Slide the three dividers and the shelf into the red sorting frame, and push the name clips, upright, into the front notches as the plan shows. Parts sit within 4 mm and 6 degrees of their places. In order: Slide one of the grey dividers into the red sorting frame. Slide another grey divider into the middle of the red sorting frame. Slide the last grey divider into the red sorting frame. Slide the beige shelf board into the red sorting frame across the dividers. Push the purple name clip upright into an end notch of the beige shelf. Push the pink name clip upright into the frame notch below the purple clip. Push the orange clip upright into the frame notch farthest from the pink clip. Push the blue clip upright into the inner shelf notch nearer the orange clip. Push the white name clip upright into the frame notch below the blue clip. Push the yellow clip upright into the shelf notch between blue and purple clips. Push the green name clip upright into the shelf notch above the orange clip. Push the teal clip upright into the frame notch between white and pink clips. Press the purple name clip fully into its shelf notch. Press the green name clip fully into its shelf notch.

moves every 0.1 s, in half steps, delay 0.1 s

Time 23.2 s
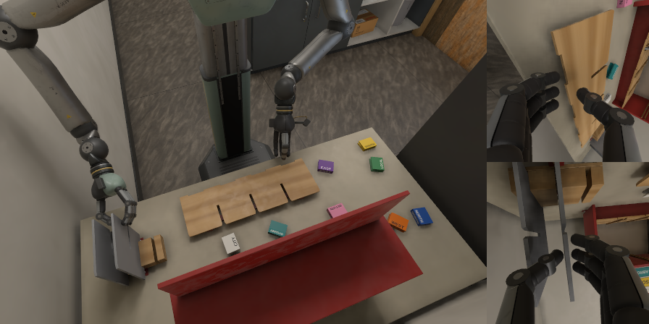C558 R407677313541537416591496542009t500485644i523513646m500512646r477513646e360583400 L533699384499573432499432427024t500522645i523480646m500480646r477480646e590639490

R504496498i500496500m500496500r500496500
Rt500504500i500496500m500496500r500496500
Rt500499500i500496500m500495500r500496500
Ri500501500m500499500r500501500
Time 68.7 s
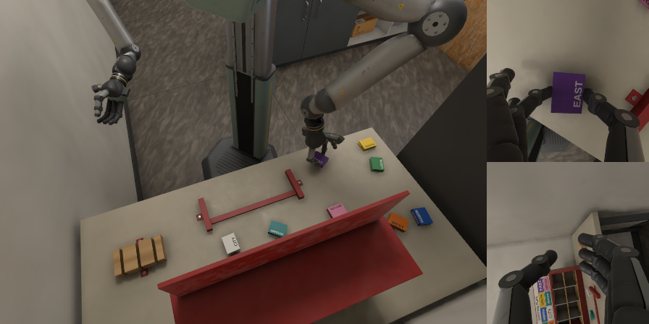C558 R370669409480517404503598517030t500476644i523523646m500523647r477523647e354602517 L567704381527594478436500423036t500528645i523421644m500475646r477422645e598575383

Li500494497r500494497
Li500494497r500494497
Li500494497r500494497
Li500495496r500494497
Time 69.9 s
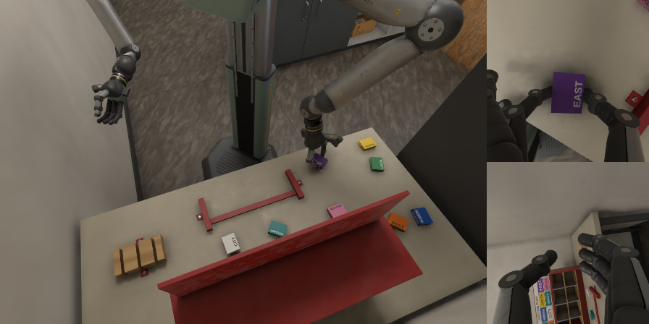C558 R370669409480517404503598517030t500476644i523523646m500523647r477523647e354602517 L567707381526593473436496423036t500528645i523406636m500475646r477411640e598577383

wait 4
Lt500493499i500496497m500509498r500498499
L501500502t500498500i500499499m500503500r500499500
Lt500501500i500501501m500499500
hold
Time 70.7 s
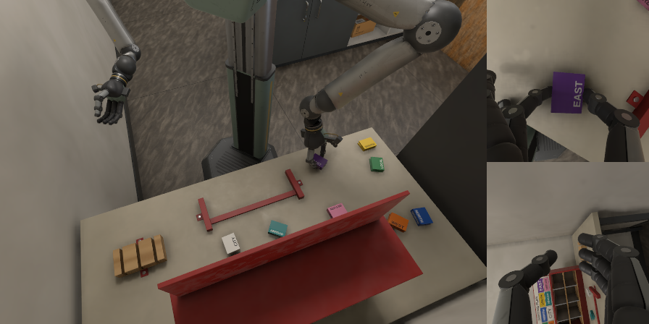C558 R370669409480517404503598517030t500476644i523523646m500523647r477523647e354602517 L567707381526592471436494423037t500529645i523405634m500474647r477411640e597578382

Lt500501500i500501501
Lt500501500m500499500
Lt500503500m500497500
Lt500507500i500497498m500492500r500495496
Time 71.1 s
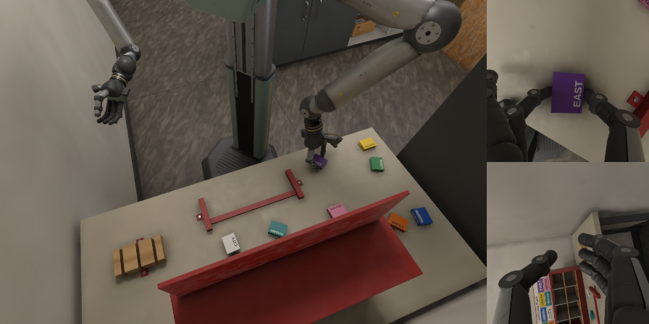C558 R370669409480517404503598517030t500476644i523523646m500523647r477523647e354602517 L567708381526592471436494423040t500530645i523406636m500473647r477412641e597578382

Lt500510500i500495496m500489500r500490493
L498496501t500511500i500494495m500488500r500493495
L498476501502502499500t500512500i500495496m500489500r500488490
L500456500505508497500t500508500i500496497r500492493
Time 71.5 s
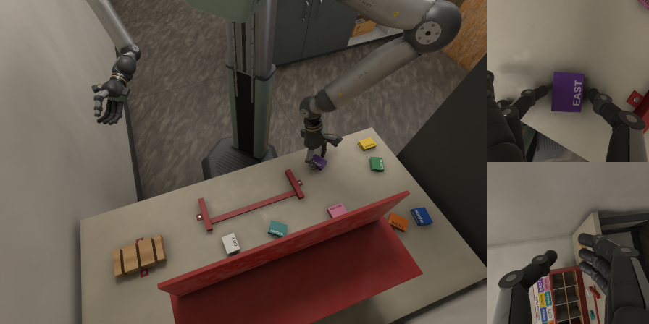C558 R370669409480517404503598517030t500476644i523523646m500523647r477523647e354602517 L567707381526592471436494423058t500538645i523402632m500463647r477407637e597578382

L498462496520524491500r500493494
L496476493536540487500m500498500r500493494
L495486487544548485500r500493494
L496492489547552486500r500496496
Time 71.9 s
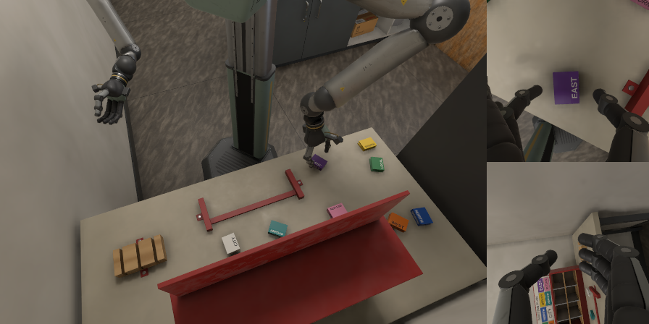C558 R370669409480517404503598517030t500476644i523523646m500523647r477523647e354602517 L566700380527594481424508436072t500546645i523398629m500456647r477401633e599574384

L494494489549556489500
L494496489551556493500
L496496489553554496500
L494496489553554501500
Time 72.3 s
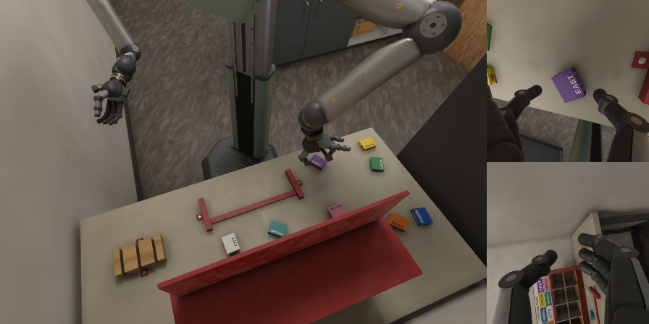C558 R370669408480517404503598517030t500476644i523523646m500523647r477523647e354602517 L565699378533594506407533484073t500546645i523398629m500455647r477398629e592578376

L494496489553554505500
L494496489554552507500
L493496488553550509500
L494496489553550514500e444518460
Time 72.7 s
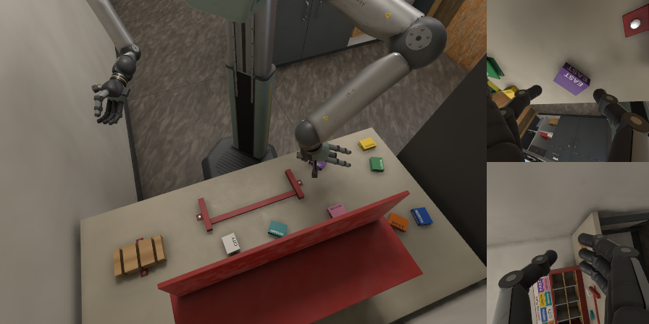C558 R370669409480517404503598517030t500476644i523523646m500523647r477523647e354602517 L564698376536589527408528528073t500546645i523398629m500455647r477397629e585581371

L496496493547542515500e444508460
L496498493537532514500e446500464
L498498496523520508500e461498476
hold
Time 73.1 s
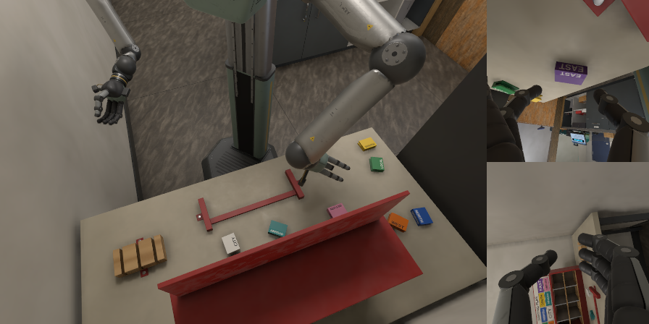C558 R369669408479517404503598517030t500476644i523523646m500523647r477523647e354602517 L562697374539579547422501563073t500546645i523398629m500455647r477397629e572582362

hold
hold
L501500502500500500500
hold
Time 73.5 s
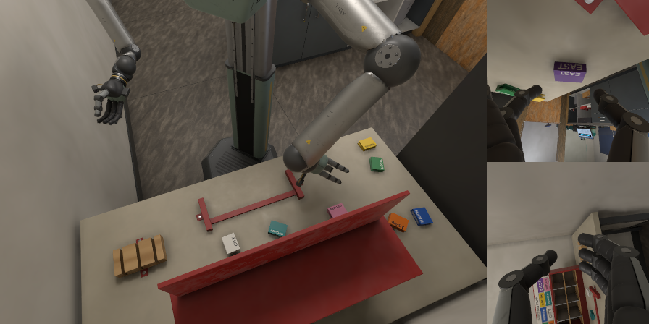C558 R370669409480517404503598517030t500476644i523523646m500523647r477523647e354602517 L562697374540579547423500564073t500546645i523398629m500455647r477397629e572582362

L501504502t500498500m500502500
L504516507t500496500m500505500
L504530511
L504536511t500496500m500505500
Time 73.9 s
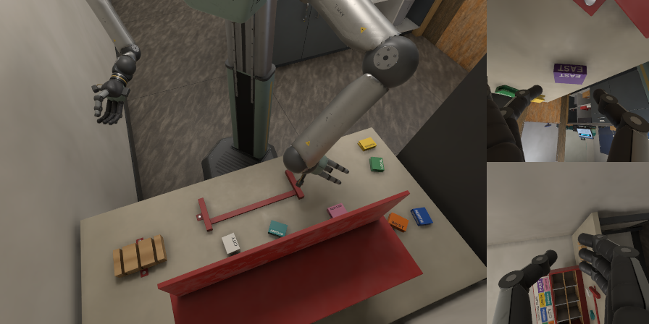C558 R369669409480517404503598517030t500476644i523523646m500523647r477523647e354602517 L563700375540579547423500564068t500544645i523398629m500458647r477397629e570585361

L504536507t500496500m500505500
L502530504t500496500m500505500
L499524503t500496500m500505500
L502512504t500495500m500505500
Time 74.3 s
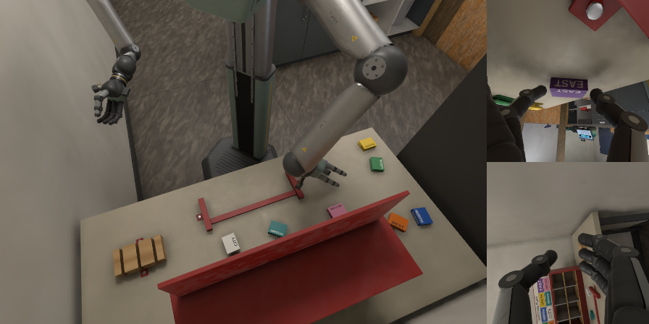C558 R370669409480517404503598517030t500476644i523523646m500523647r477523647e354602517 L563707376540579547423500564060t500541645i523398629m500463647r477397629e568588361

Lt500495500m500505500
L501498502498498501500t500495500m500505500
Lt500498499m500504499r500500501
Lt500495499i500503503m500509498r500503503
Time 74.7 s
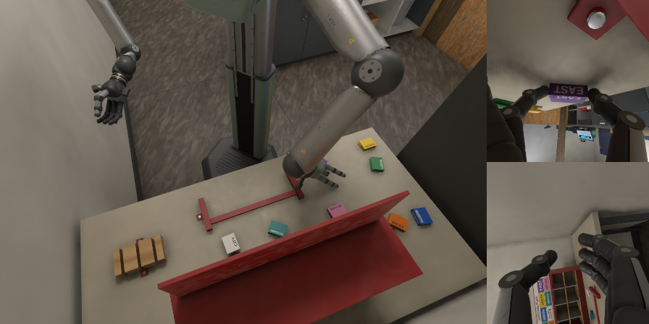C558 R370669409480517404503598517030t500476644i523523646m500523647r477523647e354602517 L564708376539579547423500564053t500537645i523398629m500466647r477397629e568589361

L500492500t500492498i500506505m500514497r500506505
L500472500t500491498i500506505r500508507
L495450498496496497500t500490498i500506505m500514497r500507506
L482436487486484492500i500506505r500505504
